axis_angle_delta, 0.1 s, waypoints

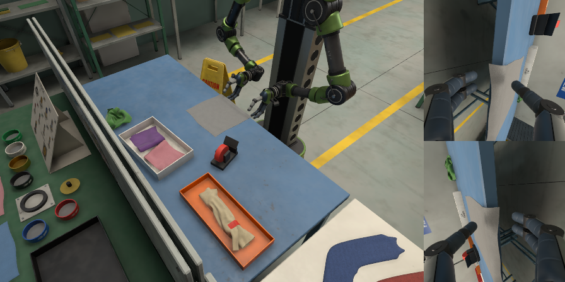R 314 -105 1, 87 0 -49, -49 0 -87, 60, tips 0 -39 145, 12 38 147, -12 38 147. L 314 107 2, 87 0 -50, 50 0 87, 59, tips 0 39 145, 12 -38 147, -12 -37 147. Base. Camera 1140 888 944, -40 -57 -72, -80 60 -3

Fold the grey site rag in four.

right position: 0.9 0.1 -0.6; rotation: -0.14 0.99 0.01 0.4; gripper: 6.1; thumb: 0.0 0.0 0.0; index: 0.0 0.0 0.0; middle: 0.0 0.0 0.0
left position: 0.9 0.0 -0.7; rotation: 0.38 0.61 0.70 0.3; gripper: 5.9; thumb: 0.0 0.0 0.0; index: 0.0 0.0 0.0; middle: 0.0 0.0 0.0
base: 0.0 0.0 0.0
